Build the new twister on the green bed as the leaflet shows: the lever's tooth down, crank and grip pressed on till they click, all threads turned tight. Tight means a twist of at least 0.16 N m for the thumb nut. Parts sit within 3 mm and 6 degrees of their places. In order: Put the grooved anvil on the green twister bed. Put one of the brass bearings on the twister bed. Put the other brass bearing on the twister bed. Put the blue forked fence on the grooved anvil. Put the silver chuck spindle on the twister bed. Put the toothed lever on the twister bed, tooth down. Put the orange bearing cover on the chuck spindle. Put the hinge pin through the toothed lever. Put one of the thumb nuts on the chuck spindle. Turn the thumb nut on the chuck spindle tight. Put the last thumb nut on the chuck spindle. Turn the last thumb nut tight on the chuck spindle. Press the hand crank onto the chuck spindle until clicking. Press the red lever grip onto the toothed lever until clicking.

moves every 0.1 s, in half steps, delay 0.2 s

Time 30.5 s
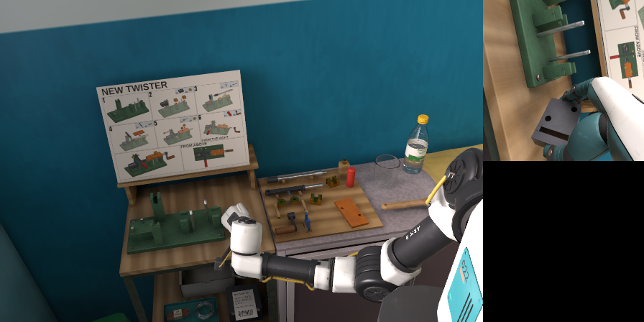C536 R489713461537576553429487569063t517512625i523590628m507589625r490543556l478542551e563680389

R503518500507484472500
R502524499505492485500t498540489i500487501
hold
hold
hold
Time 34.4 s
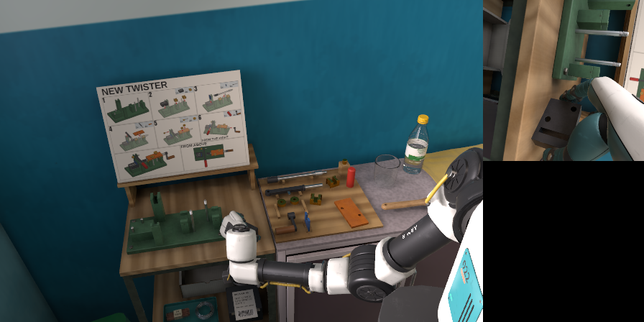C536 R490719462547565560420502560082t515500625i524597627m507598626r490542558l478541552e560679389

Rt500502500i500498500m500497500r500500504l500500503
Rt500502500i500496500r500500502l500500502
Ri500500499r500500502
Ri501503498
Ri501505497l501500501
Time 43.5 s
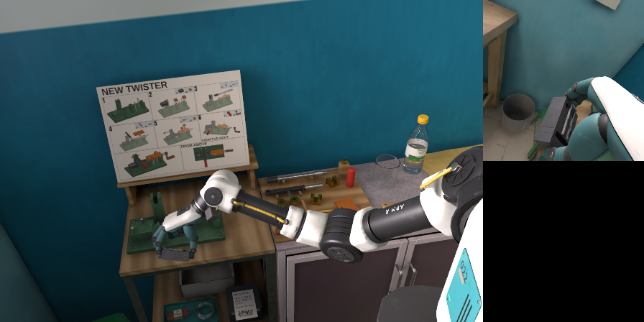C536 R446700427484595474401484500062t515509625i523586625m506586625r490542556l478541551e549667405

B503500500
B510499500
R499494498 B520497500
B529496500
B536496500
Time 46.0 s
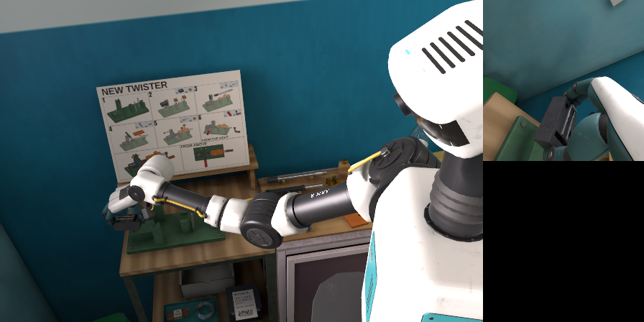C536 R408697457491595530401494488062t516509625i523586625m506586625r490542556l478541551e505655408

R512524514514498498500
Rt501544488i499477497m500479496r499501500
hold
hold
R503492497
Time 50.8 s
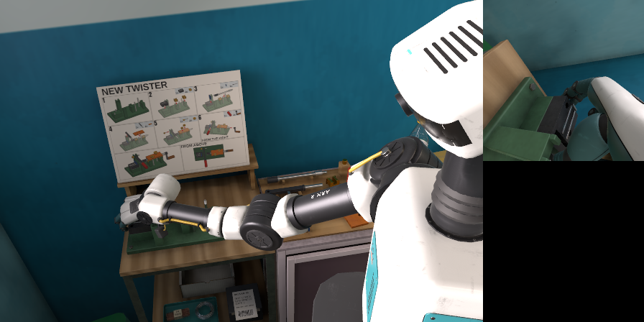C536 R412710467494587550401502485078t515500624i524593626m506593626r490540566l478539560e505656407

R503452473
R503452473
R503468482
hold
hold
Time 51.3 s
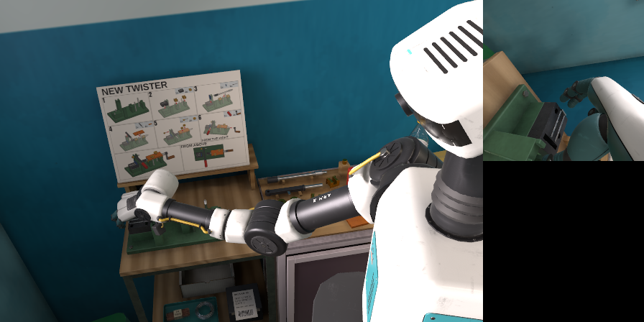C536 R412702462494586550401502484078t515500624i524593626m506593626r490540566l478539560e508660405

hold
hold
hold
R502496496
hold
hold
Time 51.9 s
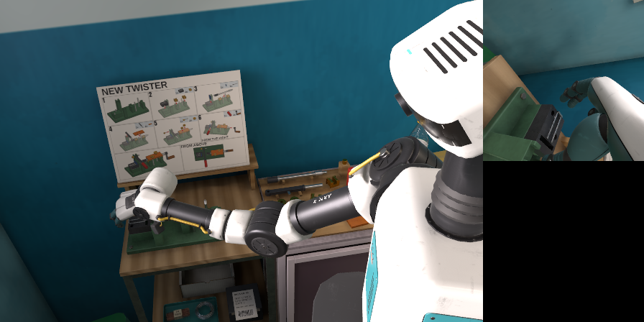C536 R412702462494587550401502485078t515500624i524593626m506593626r490540566l478539560e508660405

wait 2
Rt501499500i499502500m499494499
Rt500495501i496506500m498477491
Rt500491500i493510499m499456470
Rt500490499i493509498m501460455
Rm502477461
hold
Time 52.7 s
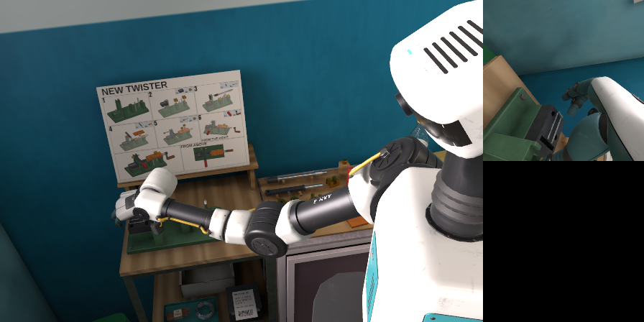C536 R412702462494587550401502485074t515494625i520600625m504566614r490540566l478539560e507660405

Ri499503499m500499493
hold
Rm500500499
hold
R511492504496500501500t500514501i500490501
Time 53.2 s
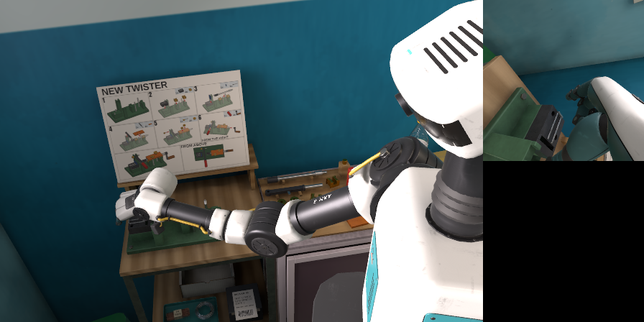C536 R412702462494587550401502485071t515488623i515604624m506544575r490540566l478539560e507660405

R534482518487502503500t500516501i500489501
R564470534477502507500t500514501i500486501
R593464546467502508500t500512500i500487500
R610462549463500506500t500513500i500487500
R622464547463498503500t500512500i500488500
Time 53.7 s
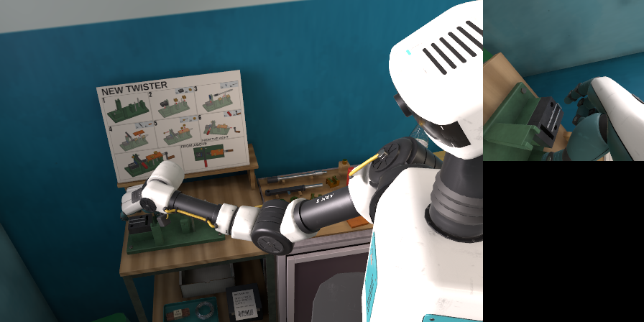C536 R420699466492591541401498486048t515504625i515591625m506544575r490540566l478539560e518664414

R625466542465496499500t500507500i500493500m500500499l501501499
R627468538465496496500t500499500i500498500l501500500
R625468533466498492500t500498500i500499500
R621470529469500490500t501515497i502483497m500500498r500500499l500500499
R613474526472502487500t500502500i500498500m500500501r501500500l500501500
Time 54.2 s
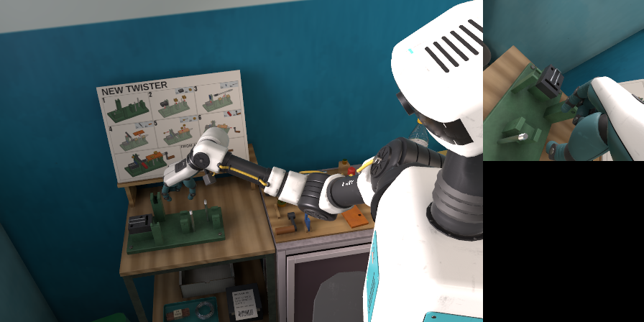C536 R446692475490598515401493485029t515516625i515578625m506544574r490540566l479539559e543661435

R594478519477504486500t499500500m500500501l500501500
R567482513484504488500r500500501l500500501
R534488505t500498500
hold
hold
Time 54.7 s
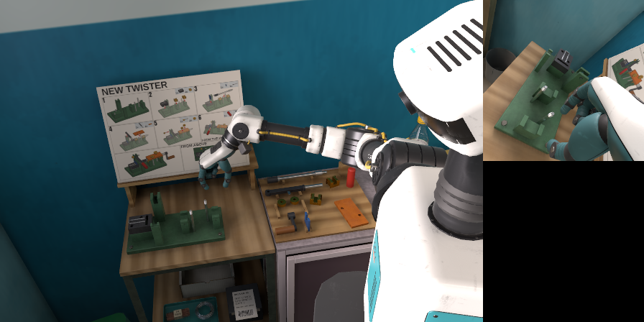C536 R472687481501600495401500488026t515518624i515575625m506544574r490540566l479539560e568639454

hold
hold
hold
R502498499
hold
R502498499
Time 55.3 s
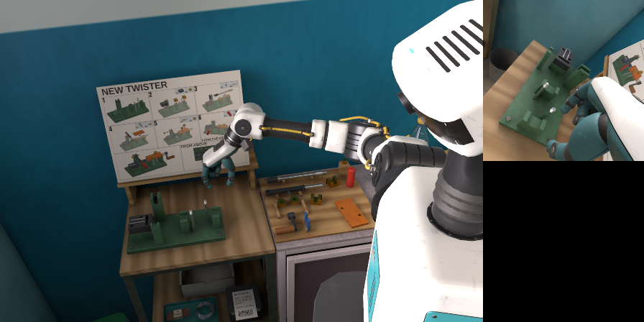C536 R472687481501600494401500488027t515518624i515576625m506544574r490540566l478539560e568639454

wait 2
B500500497
B500500486
B501500470
B501499454
B501499442
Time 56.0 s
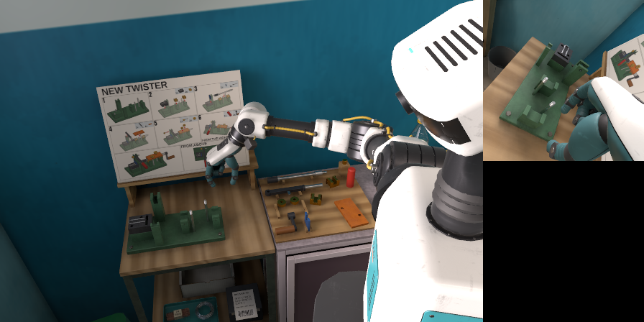C536 R476687483501600494400501491027t515518624i515576625m506544574r490540566l478539560e570639454

B501499434
B501499433
B501499438
B501499449
B501499464
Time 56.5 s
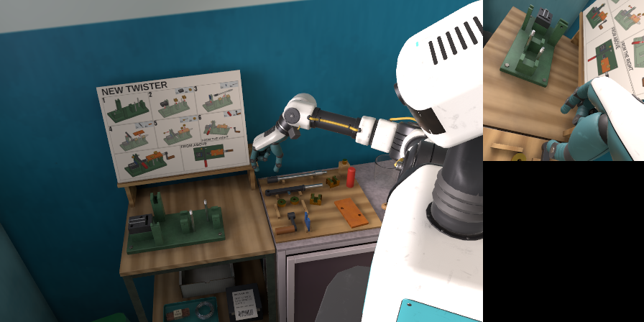C536 R512687498500600494401500513027t515518624i515576625m506544574r490540566l478539560e594639449

B501500481
hold
hold
hold
hold
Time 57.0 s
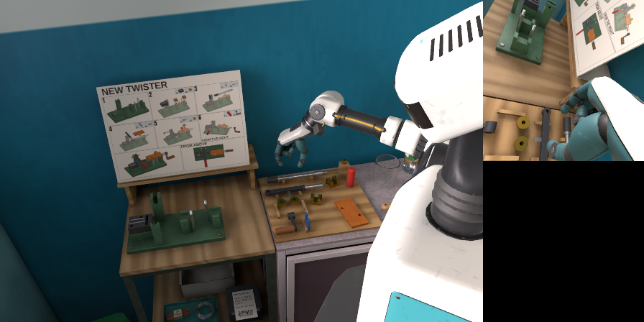C536 R526687502499600494402500522027t515518624i515576625m506544574r490540566l478539560e607638444

hold
R521508500493500501500
R545522503487500501500
R572538506480500502500
R582548505477502504500
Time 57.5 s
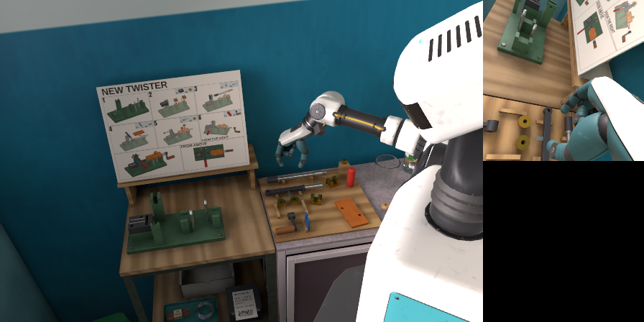C536 R530690502499599490402501522027t515518624i515576625m506544574r490540566l478539560e608636444

R582556502478504506500
R571558496484504506500
R545556490491502505500
R517550485
R501530486
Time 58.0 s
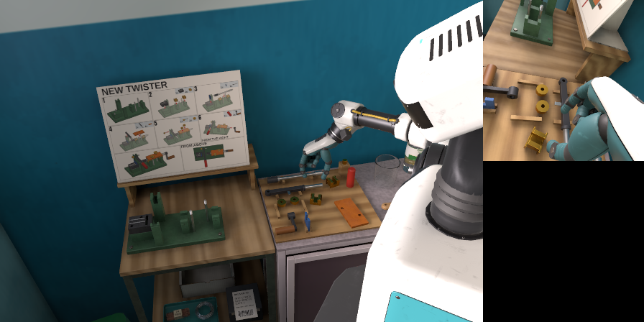C536 R546702502494597475403500524027t515518624i515576625m506544574r490540566l478539560e612633444

R498510491
hold
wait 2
R499496498
hold
hold
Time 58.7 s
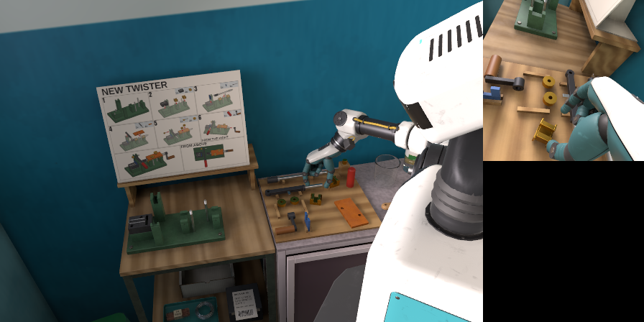C536 R547708501494597475403500524027t515518624i515576625m506544574r490540566l478539560e611637443

hold
R499516490499504498500
R498538486499506498500
R498552483
R497546484502502499500
R498528489
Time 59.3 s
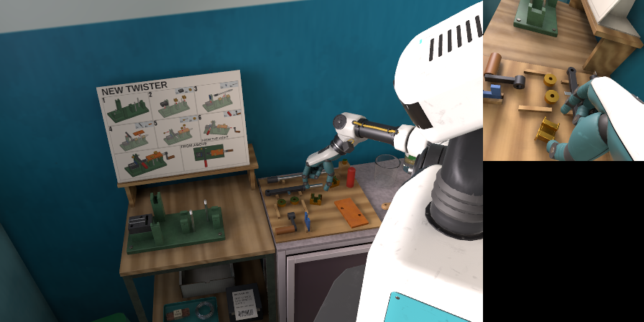C536 R547712500494596474403501526027t515518624i515576625m506544574r490540566l478539560e611640442

R499510493
hold
hold
Rt500505500i500495500
R499496498
Rt500505500i500495500
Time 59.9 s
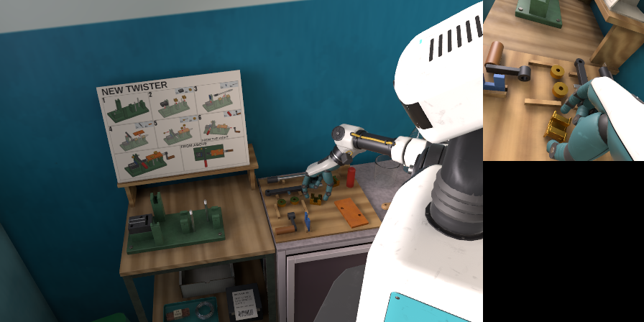C536 R547719498494597475404501527027t515518624i515576625m506544574r490540566l478539560e609645440

Rt500504500i500495500
Rt500504500
Ri500495500
Rt500504500i500495500
Rt500504500i499500500
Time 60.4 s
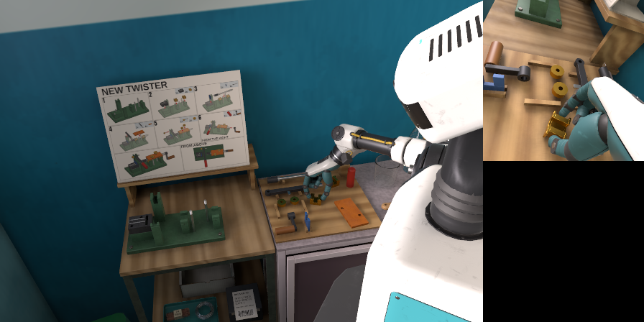C536 R547719498494597475404501527015t515525624i515568625m506544574r490540566l478539560e609645440

Rt500502499i500497499
Rt500508498i501490497m500500498r500500498l501500498
Rt501514496i502484495m500500497r500500497l501500497
Rt502516496i503483495m500500497
Rt502517495m500500497r500500497l501500497
Rm500500497r500500497
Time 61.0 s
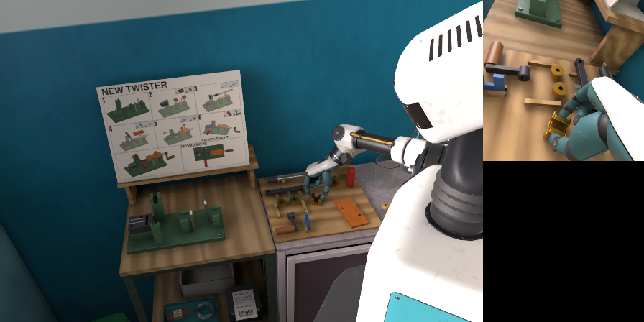C536 R547719498494597475404501527012t515527624i515565625m506544572r490540564l479539557e609645440

Rm500500497l500500498
Rt501516496m500500497r500500497l500500498
hold
Rm500500497r500501497l500501498
R500486497
R500472497m500500497r500501498l500501498
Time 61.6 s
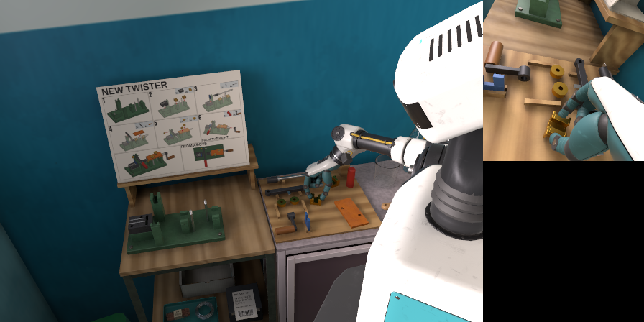C536 R547719498494597475404501527012t515528624i516565625m507544567r490540559l479539554e609645440

R493456495
R482450495500502500500
R455448492500504500500t502516495m500501499r499501499l500501499
R424450487498508501500
R398452484498512501500
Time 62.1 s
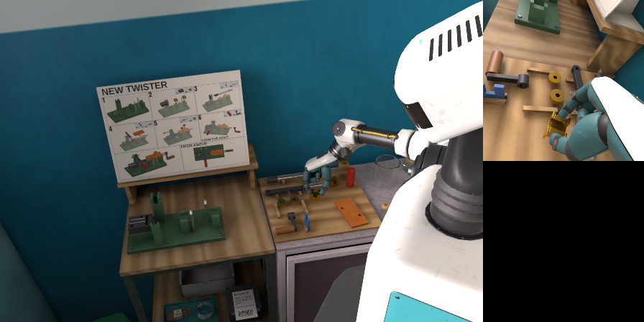C536 R546712498494597475404501527012t515528624i516565625m507544564r490541557l478541552e612640441

R384458480500516500500r500502499
R377460475500520500500
R376462474500526500500
R377464475500530500500
R380466475501534502500
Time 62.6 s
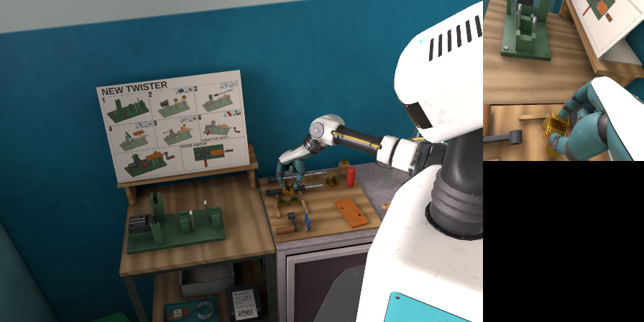C536 R522702494491596475407501537012t515528624i516565625m507545563r490543556l478542551e603649439

R380468475501536502500
R382470478501540502500
R385472479500542500500t503516496i501484495
R388474479500544500500
R389478477500546500500
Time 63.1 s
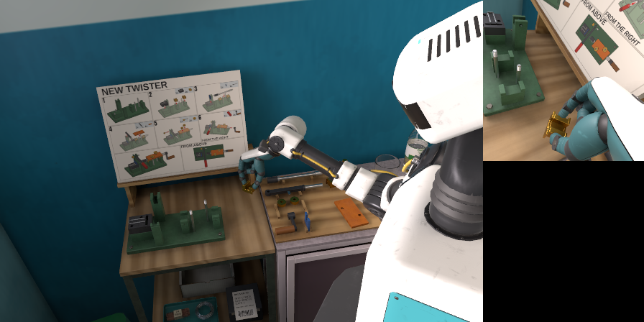C536 R491695489483596478422501562012t515528624i516565625m507545563r490543556l478542551e575666430

R391480476502548499500
R394488471502548499500
R392494465502548499500
R399510458502548499500
R408528450503546497500
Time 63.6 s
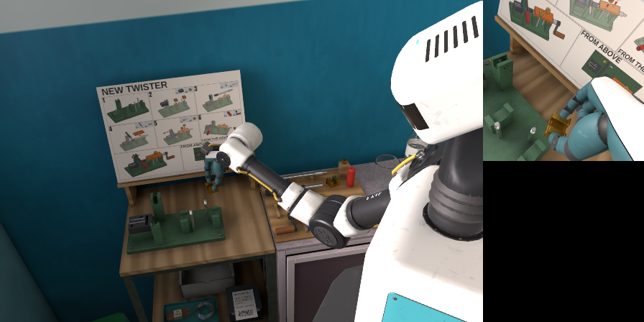C536 R463690484476596485452501588012t516528624i515565625m507545563r490543556l478542551e542667415

R432544450503536497500
R464552457503524497500
R490544471502514499500
Rt500516495
hold
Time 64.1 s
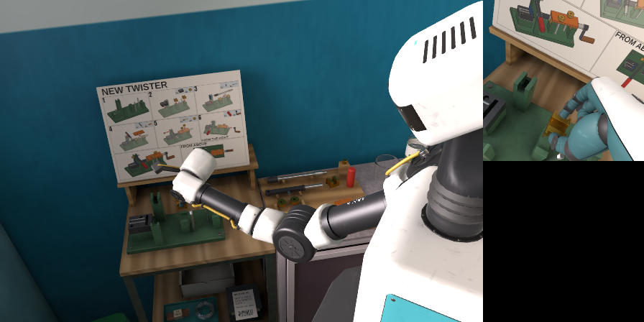C536 R443698473474596495484501599012t516528624i515565625m507545563r490543556l478542551e523661401

hold
hold
R500496497
R502500496500498500500
R502504496498496501500
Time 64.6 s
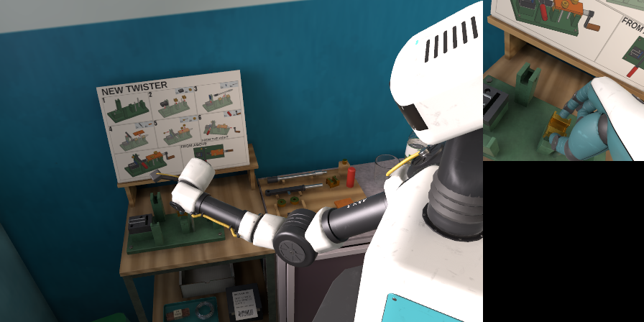C536 R444700473474596495486501599012t516528624i515565625m507545563r490543556l478542551e523662400

R503506497497496503500
R503504497
R503506497500498503500
R502506496
R500506497
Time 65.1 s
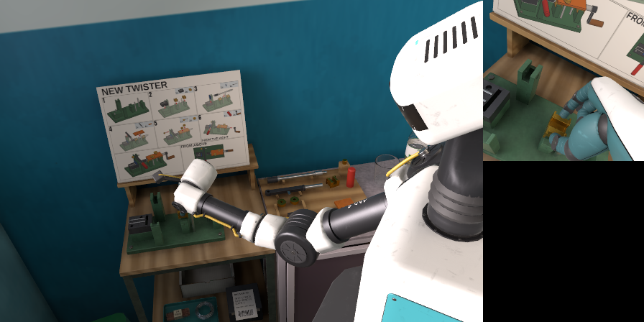C536 R444702472473596493483502599012t516528624i515565625m507545563r490543556l478542551e524662401

R500506497
R502508496
R503512497
R503516497
R502518499
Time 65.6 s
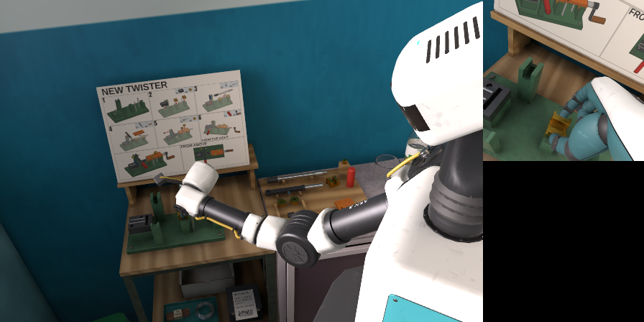C536 R444704472472596494483501599013t515527624i515564625m507545563r490543556l478542551e525663401

hold
R500496500500500500500i502487496
R502494499499500498500
hold
Rt501519495
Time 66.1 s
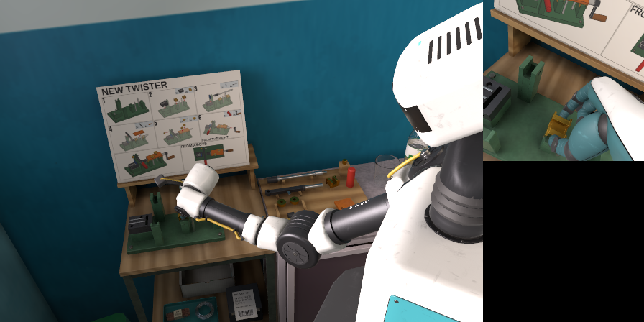C536 R444705472472596494483501599014t515526624i515564625m507545563r490543556l478542551e525663401

hold
hold
hold
R503502497
R503506497
R503510497
